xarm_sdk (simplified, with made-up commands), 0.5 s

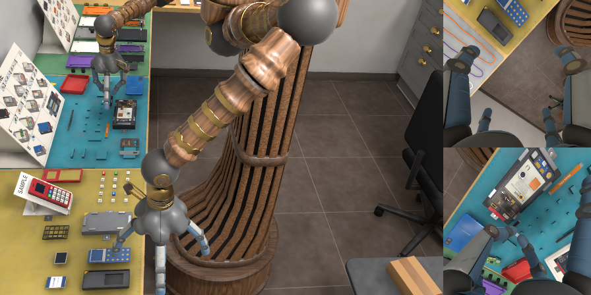R 476 -206 902, 1 2 -100, 100 1 1, 8, tips 0 -14 179, 146 0 157, 0 14 179, -146 0 157. L 262 686 1020, 0 0 -100, 0 -100 0, 195, tips 0 110 179, 110 0 179, 0 -110 179, -110 0 179. Base. Camera 255 1367 1937, -13 -76 -64, -99 9 9
right.set_servo_cartesian([476.4, -206.1, 902.0, 179.6, -1.2, 90.5])
right.set_gripper_position(35)
right.move_thumb(0.0, -13.9, 178.8)
right.move_index(145.9, 0.1, 157.4)
right.move_middle(-0.3, 13.8, 179.0)
right.move_ring(-146.3, 0.0, 157.3)
left.set_servo_cartesian([261.6, 686.4, 1019.8, 179.9, 0.1, 0.0])
left.set_gripper_position(850)
left.move_thumb(0.0, 109.7, 178.8)
left.move_index(109.8, 0.0, 178.8)
left.move_middle(0.0, -109.8, 178.8)
left.move_ring(-109.8, 0.0, 178.8)
base.move(0.0, 0.0, 0.0)

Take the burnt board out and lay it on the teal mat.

right.set_servo_cartesian([436.6, -170.5, 902.7, 179.8, -2.0, 90.5])
right.set_gripper_position(38)
right.move_thumb(0.0, -13.9, 179.5)
right.move_index(145.5, 0.1, 156.9)
right.move_middle(-0.2, 14.1, 179.2)
right.move_ring(-146.4, 0.0, 157.6)
left.set_servo_cartesian([261.7, 686.6, 1019.6, 180.0, 0.1, 0.0])
base.move(0.1, 0.1, 0.0)
